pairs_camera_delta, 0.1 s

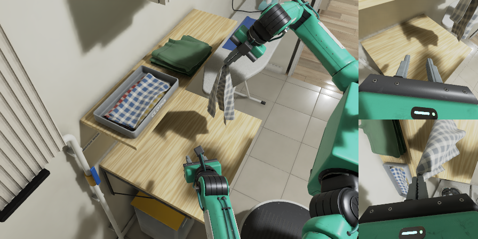R 171 -203 1003, -54 44 72, 73 67 13, 3. L 54 134 993, -18 -27 94, 98 -14 15, 38. Base. Camera 1110, -1 -64 -77

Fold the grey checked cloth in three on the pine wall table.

R: position x=-1 y=+0 z=-3 rotation rx=-5.5 ry=+4.7 rz=+5.9 grip=+2 | L: position x=+5 y=+0 z=+9 rotation rx=+2.0 ry=+1.9 rz=+1.6 | base forward=+0 left=+0 turn_left=+0.0
